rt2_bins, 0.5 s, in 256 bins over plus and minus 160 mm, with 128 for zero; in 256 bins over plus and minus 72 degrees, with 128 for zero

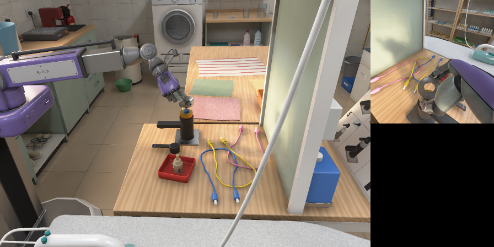R 792 -5 181, 50 13 -86, 25 -97 -1, 52, tips 15 13 123, 25 80 123, 6 79 123, -8 28 65, -17 31 56. Base. Camera 860 -1009 670, -6 86 -51, 100 5 -3

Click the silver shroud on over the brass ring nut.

0 128 129 102 128 132 129 154 128 128 128 128 128 128 128 128 128 128 128 128 128 128 128 128 128 128
